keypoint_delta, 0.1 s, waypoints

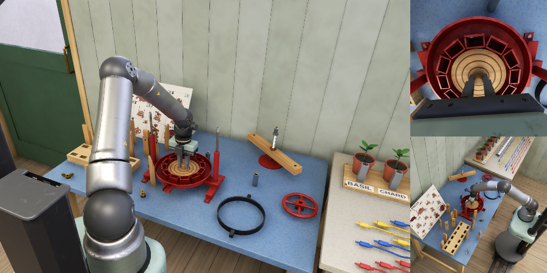R -73 754 1034, 0 100 0, 92 0 -40, 19. Base. Camera 832, 1 51 86, 100 -2 0

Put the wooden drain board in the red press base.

R500499500485501507516500493 B500501500
